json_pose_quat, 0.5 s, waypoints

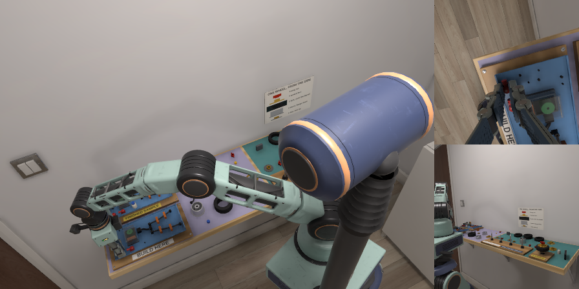R 509 441 46, -1 -1 -100, 93 -36 -1, 10. Base. Camera -161 465 1005, 57 -43 -70, -68 -72 -11
{"arm": {"position": [0.509, 0.441, 0.046], "rotation": [0.000, 0.824, 0.567, -0.005], "gripper": 0.010}, "base": [0.000, 0.000, 0.000]}

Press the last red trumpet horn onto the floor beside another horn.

{"arm": {"position": [0.509, 0.441, 0.047], "rotation": [0.001, 0.824, 0.567, -0.006], "gripper": 0.025}}
